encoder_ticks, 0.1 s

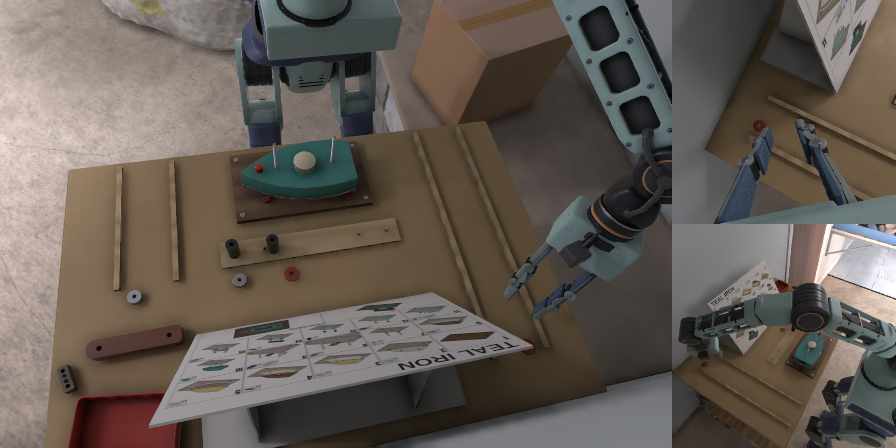R joints -30 58 -5 60 -16 59 85, 660 240 103, 21 -23 -95, -76 -65 -1, 39. Torso joints 383. Base. Camera 795 -154 747, -43 16 -89, 20 98 7
1703,2706,1994,2730,1869,2717,3020,39,383,0,0,2048

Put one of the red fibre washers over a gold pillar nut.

1716,2822,2005,2546,1862,2765,2957,39,383,0,0,2048
